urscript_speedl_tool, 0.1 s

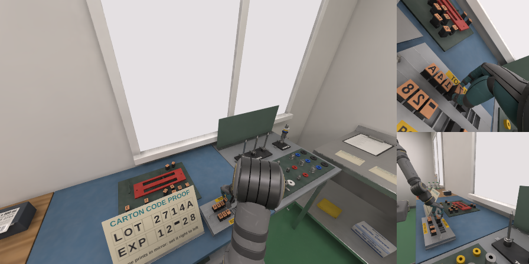R 141 681 459, 8 100 -3, -46 6 89, 8, tips 13 24 104, 13 53 105, 6 37 53. Base. Head -26 31. Camera 742, 0 52 85, 100 0 0

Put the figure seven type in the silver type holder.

speedl(in_tool([0.004, 0.001, 0.005, -0.31, 0.04, 0.01]), a=5)
rq_move(255)
set_thumb([0.000, 0.000, 0.000])
set_index([0.000, 0.000, 0.000])
set_middle([0.000, 0.000, 0.000])
set_base([0.000, 0.000, 0.00])
set_head([0.00, 0.00])
